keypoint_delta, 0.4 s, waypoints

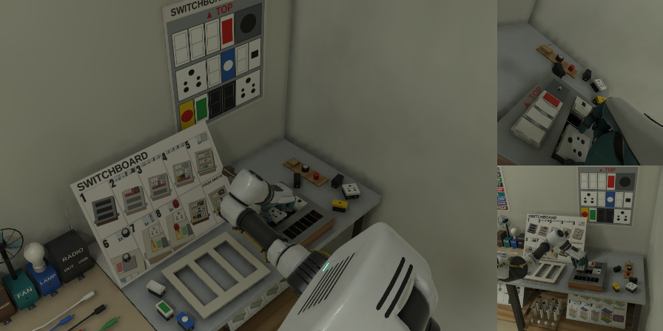R 81 977 1002, 7 99 7, 73 -10 68, 24, tips 16 20 124, 15 73 125, 7 45 63, -10 43 56, -22 42 51. Base. Camera 1051, 0 63 78, 100 0 0

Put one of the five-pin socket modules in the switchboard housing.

R500507499511499511489502490t502526493i503477493m500500500r500500500l501499500 B500500500
